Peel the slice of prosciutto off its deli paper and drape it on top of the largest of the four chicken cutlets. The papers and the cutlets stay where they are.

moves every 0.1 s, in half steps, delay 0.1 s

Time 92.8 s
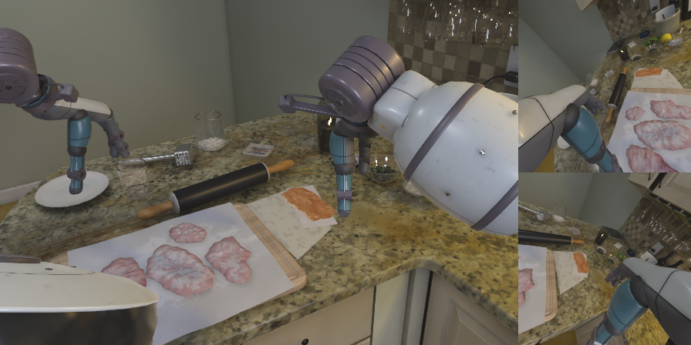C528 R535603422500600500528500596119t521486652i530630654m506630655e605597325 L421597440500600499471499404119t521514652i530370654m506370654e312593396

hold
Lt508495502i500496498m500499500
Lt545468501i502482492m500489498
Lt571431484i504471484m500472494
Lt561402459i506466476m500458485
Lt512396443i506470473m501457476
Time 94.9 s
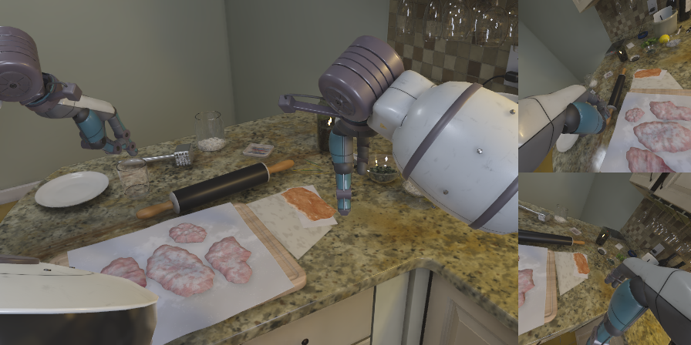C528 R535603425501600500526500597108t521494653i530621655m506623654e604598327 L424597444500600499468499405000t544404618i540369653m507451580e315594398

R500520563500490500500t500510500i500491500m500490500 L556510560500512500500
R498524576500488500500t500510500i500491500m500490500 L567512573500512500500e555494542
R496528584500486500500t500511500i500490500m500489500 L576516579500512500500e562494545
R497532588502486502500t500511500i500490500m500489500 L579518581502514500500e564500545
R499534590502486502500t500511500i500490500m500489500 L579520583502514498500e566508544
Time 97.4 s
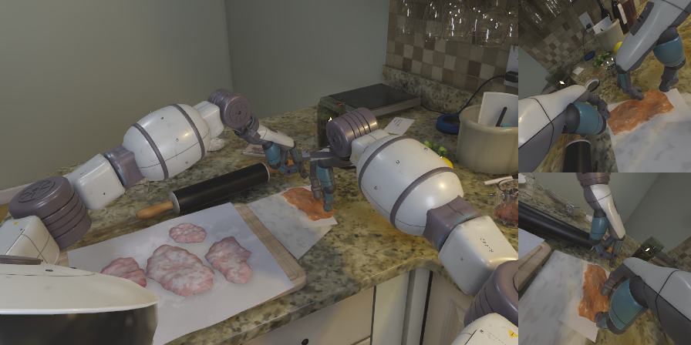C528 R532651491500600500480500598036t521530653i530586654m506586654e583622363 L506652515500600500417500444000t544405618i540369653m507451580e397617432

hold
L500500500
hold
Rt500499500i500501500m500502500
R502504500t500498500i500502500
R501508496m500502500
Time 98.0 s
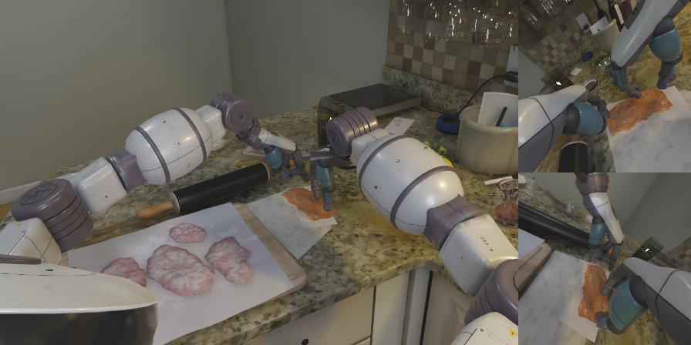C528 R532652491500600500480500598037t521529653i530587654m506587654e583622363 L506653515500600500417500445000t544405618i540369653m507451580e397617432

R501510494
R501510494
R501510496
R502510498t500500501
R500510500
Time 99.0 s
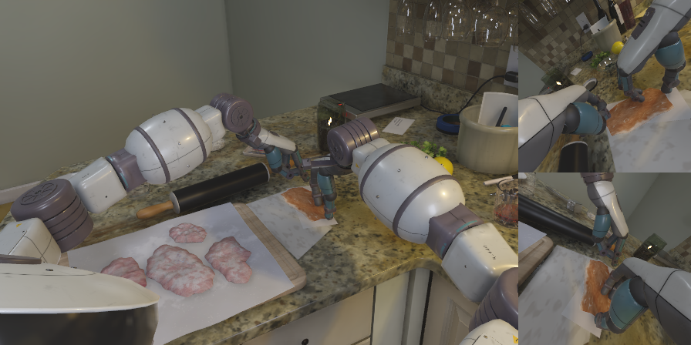C528 R532657489500600500480500598040t521528654i530588654m506588654e584624361 L506653515500600500417500445000t544405618i540369653m507451580e397617432

R500500500
Rt500499500
hold
hold
hold
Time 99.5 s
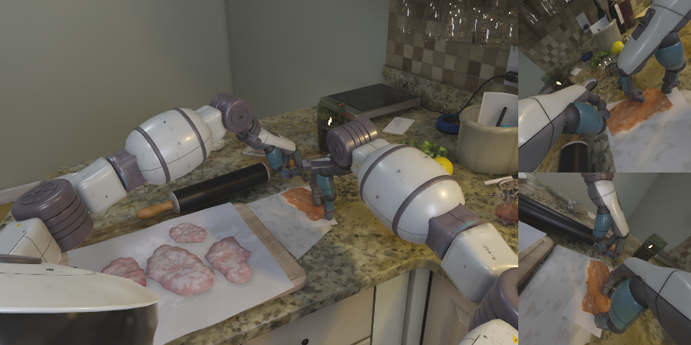C528 R532657489500600500480500598040t521528653i530588654m506588654e584624361 L506653515500600500417500445000t544405618i540369653m507451580e397617432

hold
hold
R500504500
R500506500
R500508500
Rt501500500
hold
R500510502
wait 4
R500508500498500500500
hold
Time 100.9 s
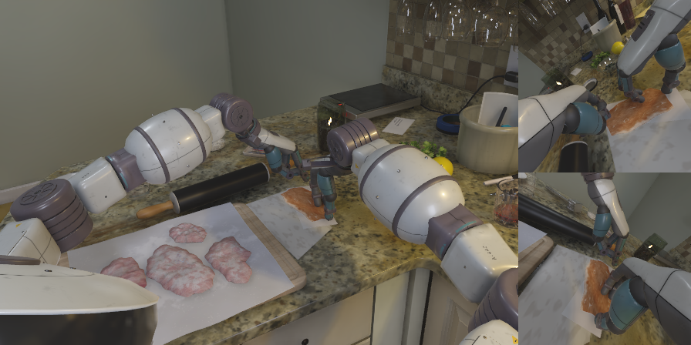C528 R532657489500600500480500598040t521528653i530588654m506588654e584624362 L506653515500600500417500445000t544405618i540369653m507451580e397617432

hold
R500508500
Ri500500501
hold
hold
hold
Ri501501500
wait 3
R500510500t499500500i500501500
hold
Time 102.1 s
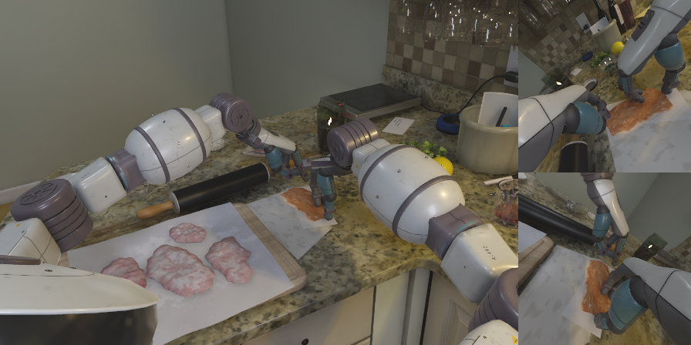C528 R532657489500600499481501598040t522528653i530588654m506588654e584624362 L506653515500600500417500445000t544405618i540369653m507451580e397617432

hold
Ri500501500
R500508500
R500508502t500503500i500498500m500498500
R501506504t500505500i500496500m500495500
R499506506i500496500
R499508506t500505500i500496500m500495500
R499506506t500505500i500496500m500495500
R499506506t500505500i500496500m500496500
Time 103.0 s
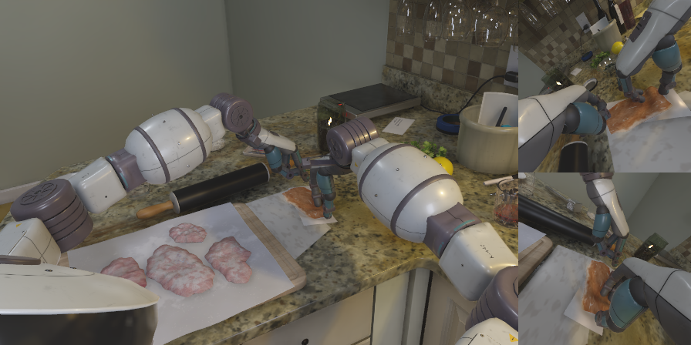C528 R532657490500600499480501598030t521532654i530583654m506582654e583624363 L506653515500600500417500445000t544405618i540369653m507451580e397617432

R500508508t500505499i500496500m500495500
R499508506502500500500t500506499i500496500m500496500
R499506506i500496500m500496500
R499506506t500504500i500496500m500496500
R498506509t500504500i500496500m500495500
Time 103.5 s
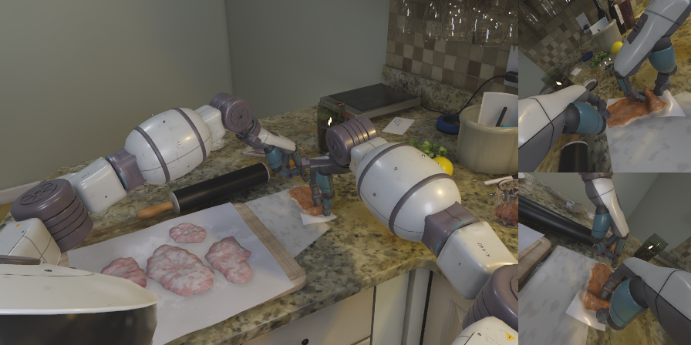C528 R531657492500600500480500598018t521538653i530577654m506575654e583624363 L506653515500600500417500445000t544405618i540369653m507451580e397617432

R498508509t500505500i500496500m500495500
R498508509t500506500i500496500m500495500
R500508508t500507500i500496500m500495500
R500508508t500508499i500495500m500495500
R500508508500500500500t500510499i500495500m500495500
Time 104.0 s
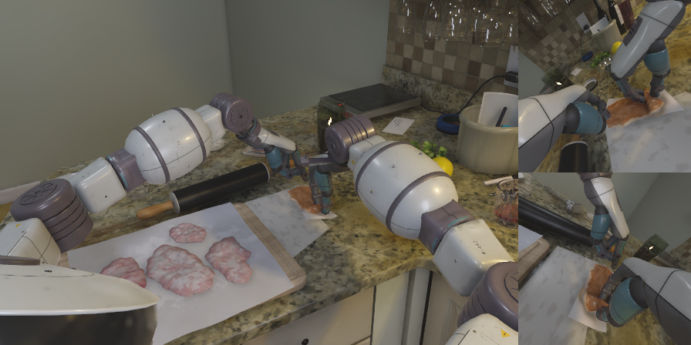C528 R531656493500600499480501598010t521539654i530571655m506568655e581624365 L506653515500600500417500445000t544405618i540369653m507451580e397617432

R499506506t500510499i500494500m500495500
Rt500504499i500494500m500494500
Ri500493499m500495499
R500508502t501510497i500496498m500498498
Rt501514497i500495498m500498498
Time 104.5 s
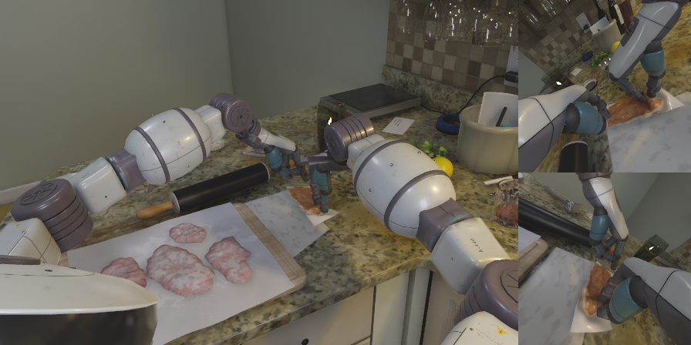C528 R531656494500600499480501598001t521542654i530565655m506562655e581624365 L506653515500600500417500445000t544405618i540369653m507451580e397617432

Rt501517496i500494497m500497498
Ri499492497
hold
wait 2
L493500497500496500500
L484500493500492500500
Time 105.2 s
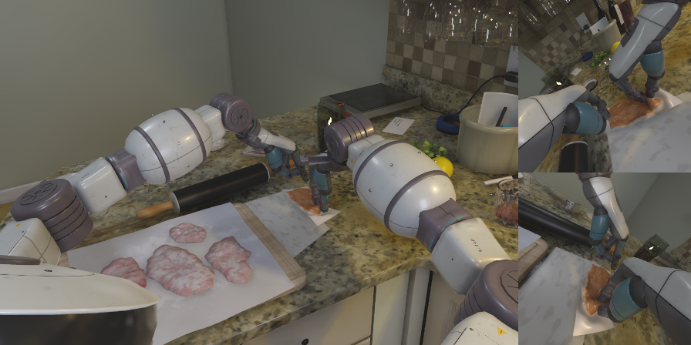C528 R531657494500600499480501598000t520545654i529566655m505564655e581624365 L506653515500600500417500445000t544405618i540369653m507451580e396617432

L471500487500488500500
L464502482500486500500
L460504481500486500500
L462506483498486500500
L469510486498486500500
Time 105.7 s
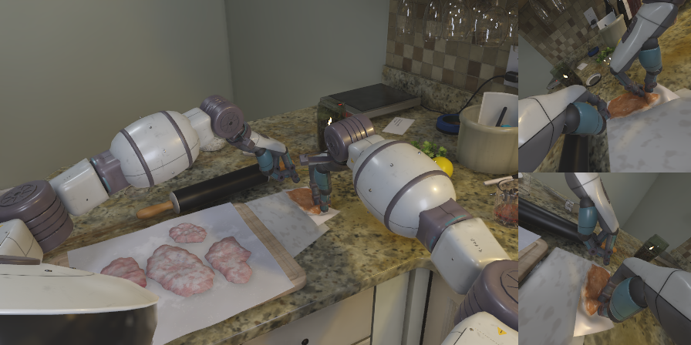C528 R531657494500600499480501598000t520545654i529566655m505564655e581624365 L498653510500600501424501436000t544405618i540369653m507451580e383618431

L477512488498488498500
L484514493500492500500
L491514498500494500500
hold
hold
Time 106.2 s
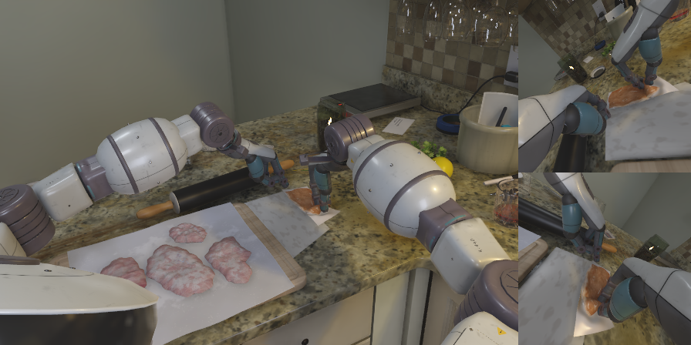C528 R531657494500600499480501598000t520545654i529566655m505564655e581624365 L493656508500600501429501429000t544405618i540369653m507451580e378619431

hold
hold
hold
L500504502
hold
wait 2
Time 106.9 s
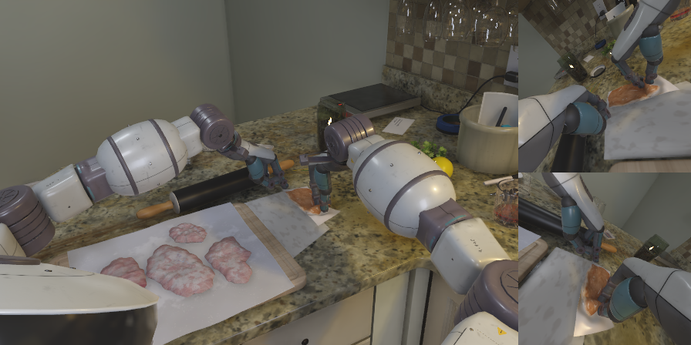C528 R531657494500600499480501598000t520545654i529566655m505564655e581624365 L493656508500600500429500429000t544405618i540369653m507451580e378619431

L502502502
L502506500
L504512497
L502514500
L502516502
L500514502
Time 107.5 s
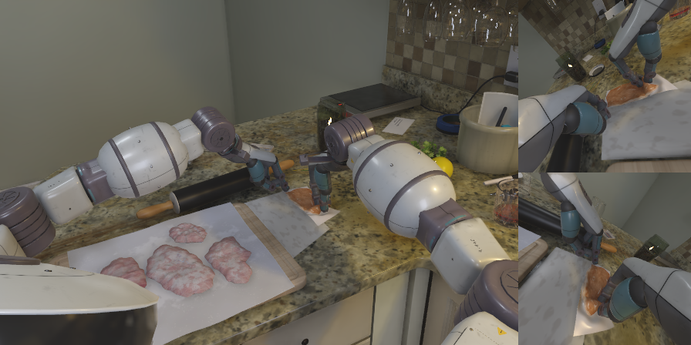C528 R531657494500600499480501598000t520545654i529566655m505564655e581624365 L493659508500600500429500429000t544405618i540369653m507451580e378621431

L500514502i500495497
Li501495497
Li500495496
Li501495496
Li500495495
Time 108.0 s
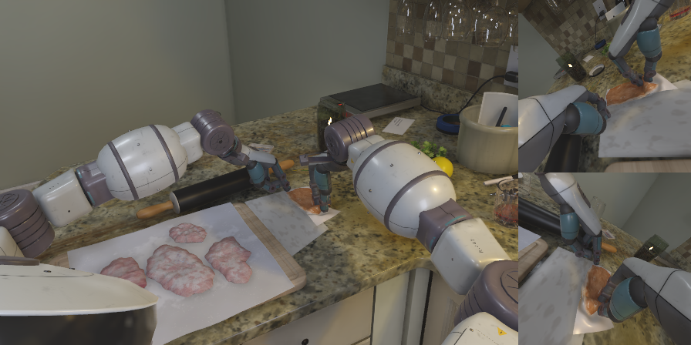C528 R531657494500600500480500598000t520545654i529566655m505564655e581624365 L493660508501600501429502429000t544404617i540363650m507451580e378622431

Li500498496
Li500500498
Rt502513496i500492497m501496498 Li500502500
R500506502t502512497i500493498 L502504502i500499500
R500504502t501511497i500494498m500497499 L502506502i500500501
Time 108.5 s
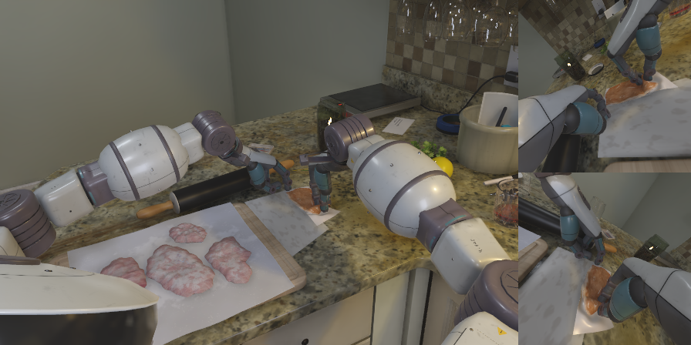C528 R531657494500600499480501598000t521545654i530566655m506564655e581624365 L494660508500600500429501429000t544404617i540362646m507451580e378621431

R500502502t501510497 L500508502i500501502
R500500500t501508498i500496499 L500510502i500503502
R502500498 Li499504502
R503498495 Li499504502
R507496493t501508498 L500512502i499504503
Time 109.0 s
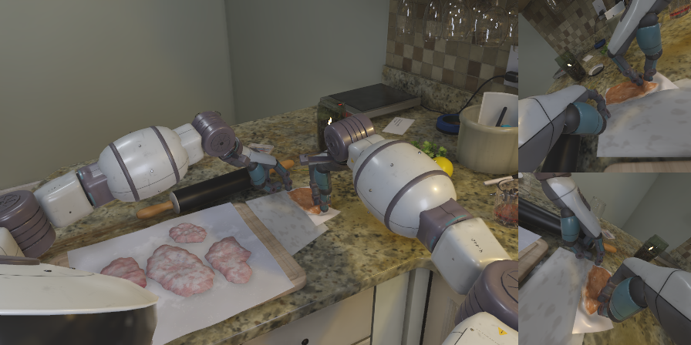C528 R531656494500600500480500598000t521546654i530567656m505564655e581624365 L494660508502600501429502429000t544404617i540362648m507451580e378622431

R508494490 Li499501501
R510494488i499494498 Li499504502
R510494486
R511494486
R511494486 L498514500i498504502
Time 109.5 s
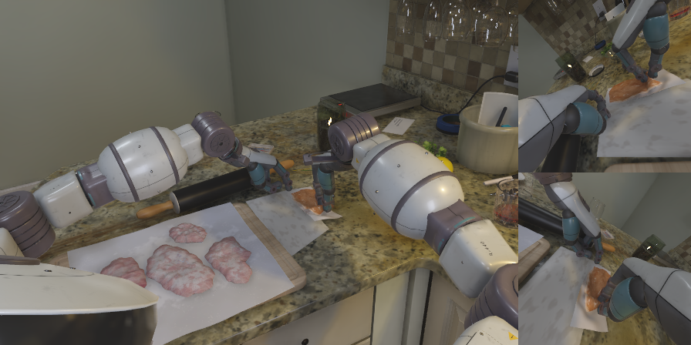C528 R533654490500600500480500598000t521547654i530566656m505562655e584623362 L494660508502600502429503429000t544404617i541363649m507451580e378622431

R506498491t500507498i500495498 Li498505502
hold
R498502502 Li498506503
hold
hold
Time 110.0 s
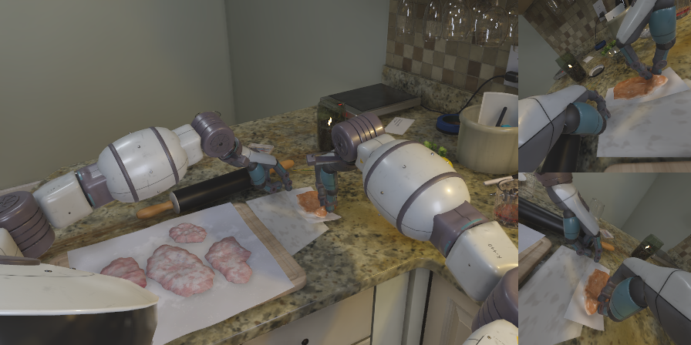C528 R534654489500600500480500598000t522548654i530567656m505562655e585623361 L494660508503600502429503429000t544404617i540363650m507451580e377622431

hold
R501504504 Li499505502
hold
R499504504
Li499504501
hold
Li498505502
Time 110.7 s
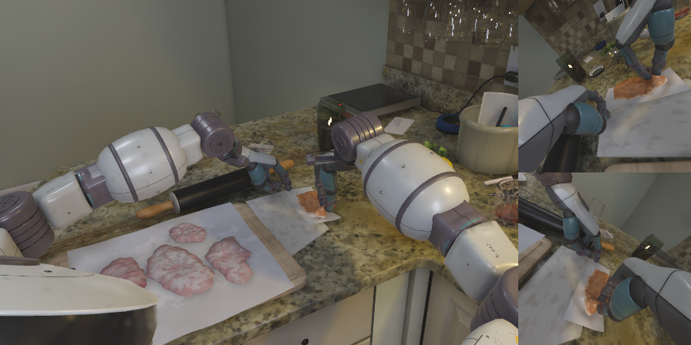C528 R534654489500600500480500598000t522548654i530567656m505562655e585623361 L494660508503600502429503429000t544404617i541363649m507451580e377622431

R504500499t500507498i500494498 Li498506502
R506494497
R505484495
R505476493
R503466493
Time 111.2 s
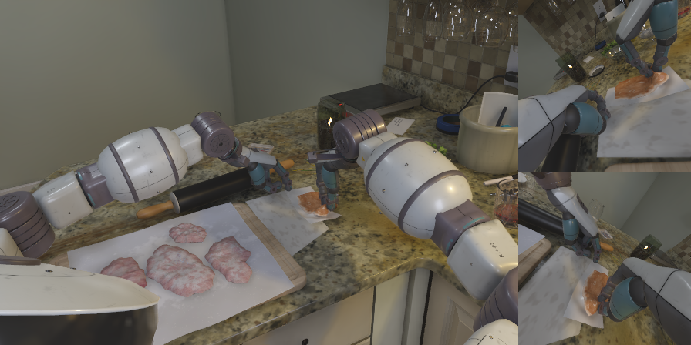C528 R535651488500600500480500598000t522548654i530567656m505562655e586622360 L494660508503600502429503429000t544404617i540363649m507451580e377622431

R502458498 Li498506502
R500450502
R499446506
R496442511 Li499506503
R495444515
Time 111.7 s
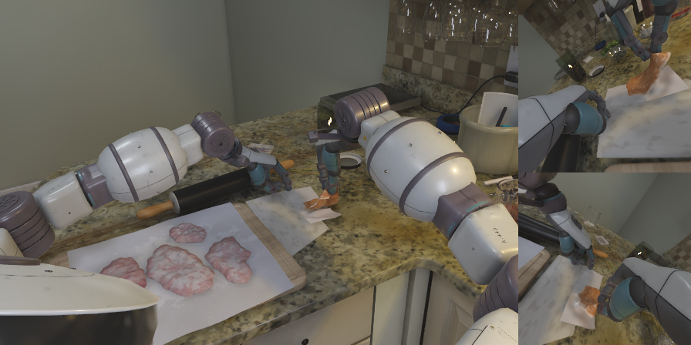C528 R535637488500600500480500598000t522548654i530567656m505562655e584616362 L494660508503600502429503429000t544404617i540363649m507451580e377622431

R495444517 Li499507503
R495450517
R495456515 Li499506502
R496468513 Li499506502
R496480509
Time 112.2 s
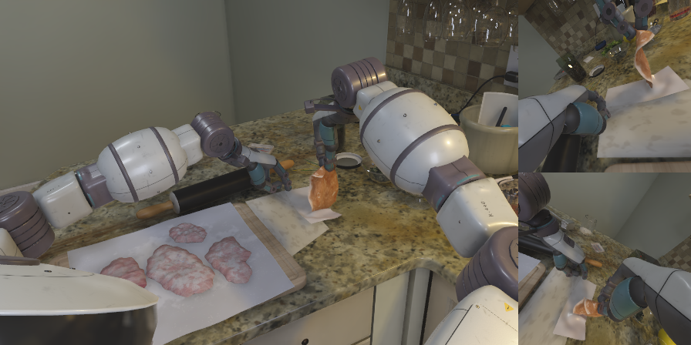C528 R533625491500600499480501598000t522548654i530567656m505562655e579609366 L494660508503600502429503429000t544404617i540364650m507451580e377622431

hold
hold
L500516500
Li499507502
L498516500
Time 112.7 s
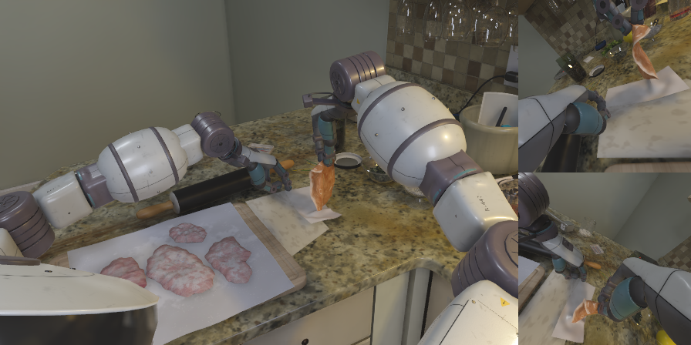C528 R533624492500600500480500598000t522548654i530567656m505562655e578608367 L494660508503600502429503429000t544404617i540364650m507451580e377622431

hold
hold
hold
hold
hold
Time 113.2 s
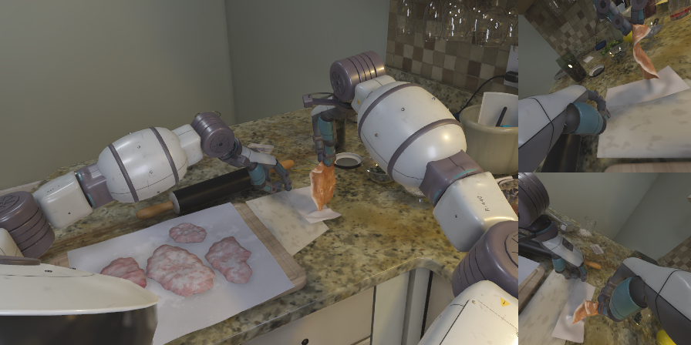C528 R533624492500600500480500598000t522548654i530567656m505562655e579608367 L494660508503600502429503429000t544404617i540364649m507451580e377622431

hold
hold
hold
hold
hold
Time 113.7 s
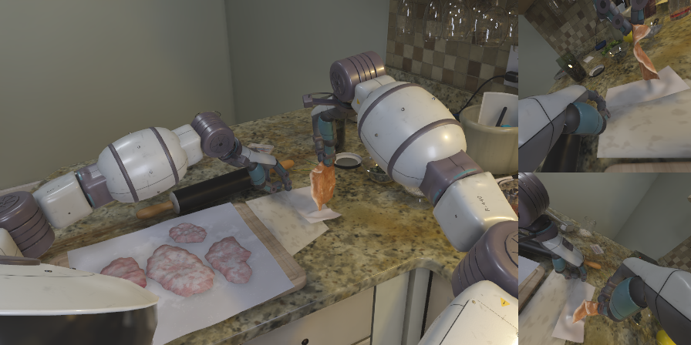C528 R533624492500600500480500598000t522548654i530567656m505562655e579608367 L494660508503600502429503429000t544404617i540364649m507451580e377622431

hold
hold
hold
Li499507503
hold
hold
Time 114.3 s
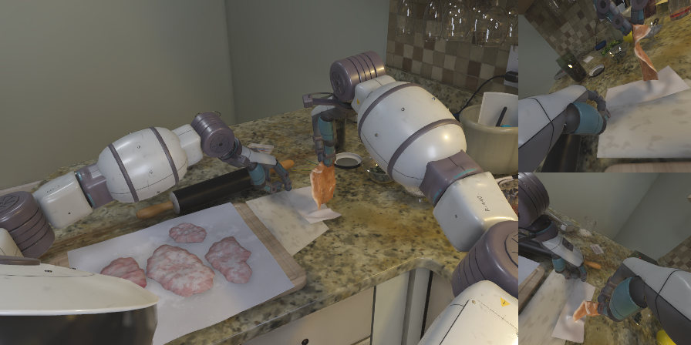C528 R533624492500600500480500598000t522548654i530567656m505562655e579608367 L494660508503600502429503429000t544404617i540364650m507451580e377622430

hold
hold
hold
hold
R494492499500496500500 L498500500495498507500
R485482497500492500500 L498484500
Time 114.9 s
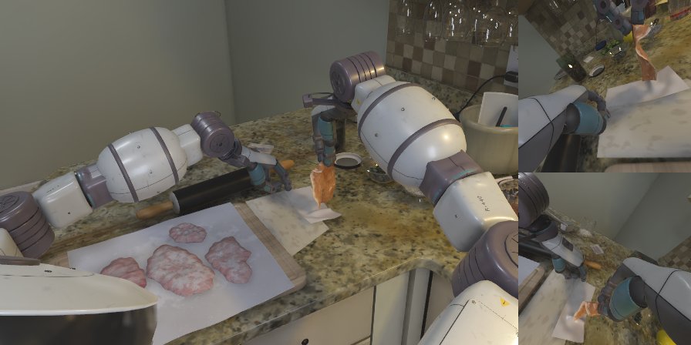C528 R533623491500600500479501598000t522548654i530567656m505562655e578608367 L494660508502600502430503429000t544404617i540365650m507451580e377622431

R469474490500490500500 L494458499495496505500
R456470482500490500500t500508498 L487434498i499500500e502460500
R436468472500490500500 L473410497498496502500i500495498e491450498
R422470466500490500500 L460404493500494502500i501494498e483450497
R407478463500490500500t500507498 L448406494500494502500e468454492
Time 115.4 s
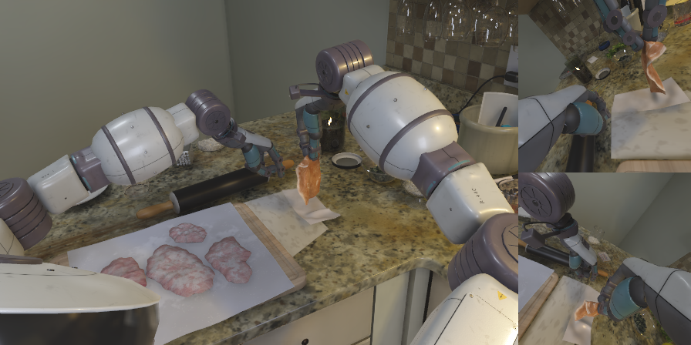C528 R520616486500600500471500596000t522548654i530567656m505562655e577605368 L489643508500600500432500426000t544404617i539366651m507451580e376613430

R401484462500490500500 L438414494498494502500i501498499e461458489
R397490461498490500500 L427422492498494500500e451464487
R396490459498490500500 L422424488498494500500e448466485
R394496459498490500500 L414432488498494502500e444472482
R394496459500490502500 L412438488500494502500e444474482
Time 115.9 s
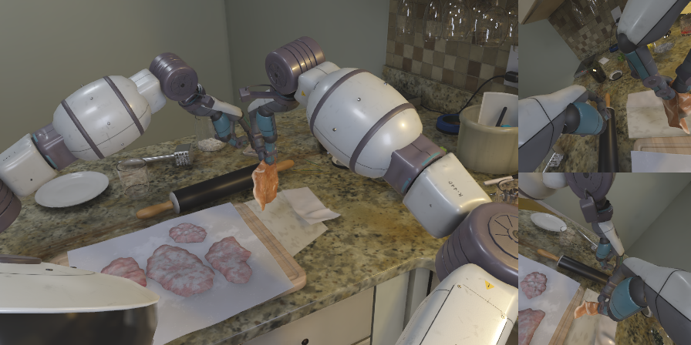C528 R493613476501600500463501593000t522548654i530567656m505562655e572602371 L470622505499600499436499423000t544404617i540364650m507451580e363603427

R396500459500490502500 L408446489500494500500e437482479
R396502459500490500500e470494524 L406450487498494500500e438484475
R395502461498490500500e468488522 L402456488498494502500e436486476
R395498461500490502500e464484523 L402456486498494502500e437486469
R396506457498490500500e462496526 L399466483498494502500e435492468
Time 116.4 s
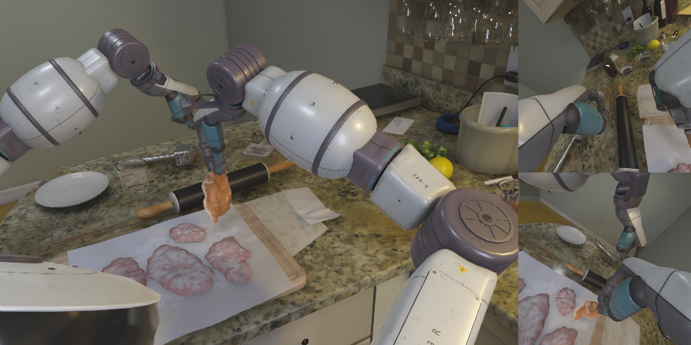C528 R466613465500600500455500589000t522548654i530567656m505562655e565600377 L445609502498600499441499420000t544404617i540364650m507451580e346600420

R398508456500490500500 L397470485498494500500e435494468
R407510461500490500500 L396476487498494500500
R418510463500490502500 L396478487498494502500
R432514464498490502500 L402484486498494502500
R449514469498492500500 L410486487498496502500
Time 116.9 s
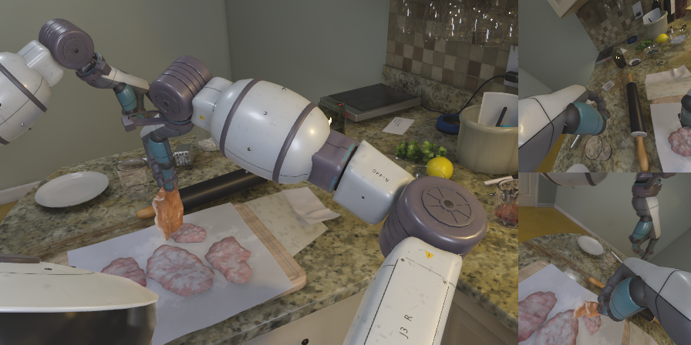C528 R443615454500600500447500585000t522548654i530567656m505562655e555599383 L419603498498600499445498416000t544404617i540364650m507451580e329600411

R470520471500494500500 L422492488498496500500e456500470
R490526469 L435494492498496500500e462500473
R510530469 L452496493e474500481
R521530472 L468496494500498502500
R527536472 L483502497
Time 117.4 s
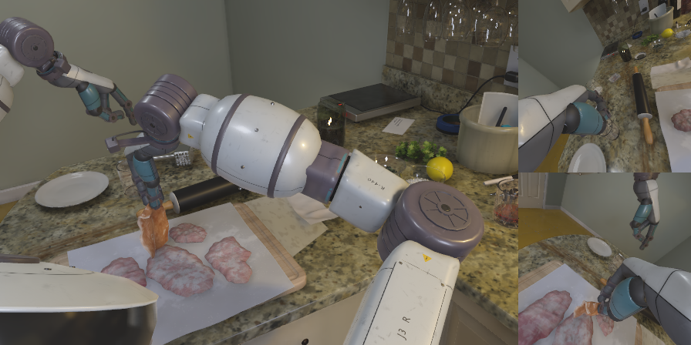C528 R441622446500600501445500583000t522548654i530567656m505562655e558603382 L403602495498600498447497415000t544404617i540364650m507451580e320601404

R528532474 L494500501
R527534472498500500500
R527532472
R525530473
R525532473
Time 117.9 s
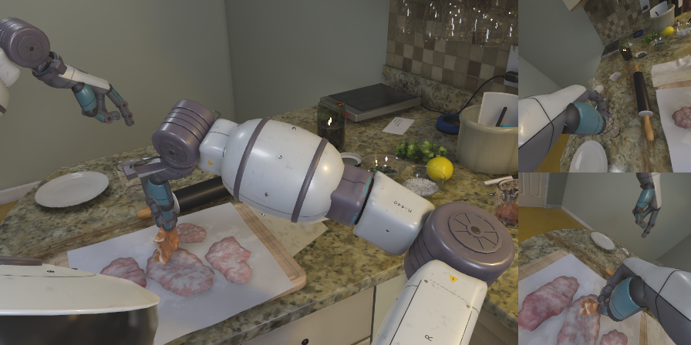C528 R448630439500600500445500583000t522548654i530567656m505562655e567609377 L402601495497600498448497415000t544404617i540364650m507451580e320601404

R527532472
R527532472
R527530470
R525532471
R527532472
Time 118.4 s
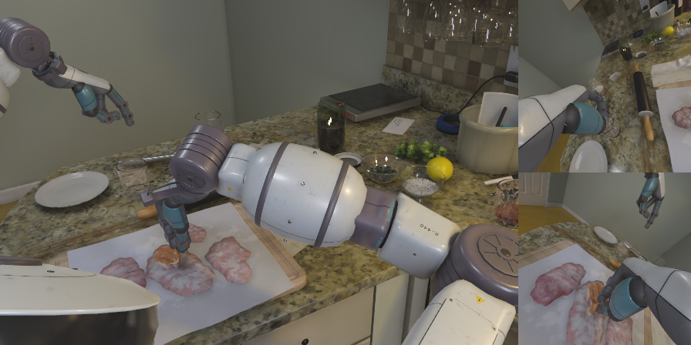C528 R455639432500600500445500583000t522548654i530567656m505562655e575614371 L402601495497600498448497415000t544404617i540364650m507451580e320601404

R525532473
R524534475
R519534480
R512528490
R503522495
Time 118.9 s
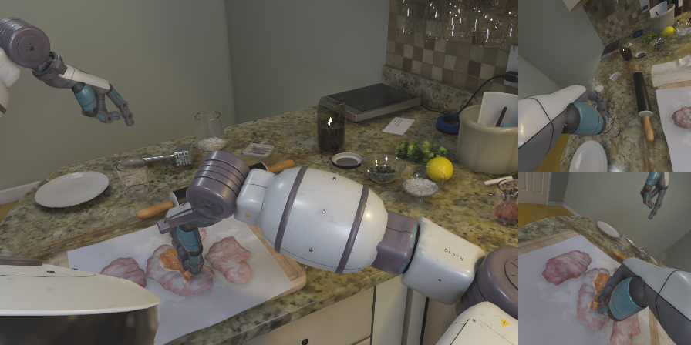C528 R461647426500600500445500583000t522548654i530567656m505562655e581619365 L402601495497600498448497415000t544404617i540364650m507451580e320601404

hold
R498504502
hold
R500502500
hold
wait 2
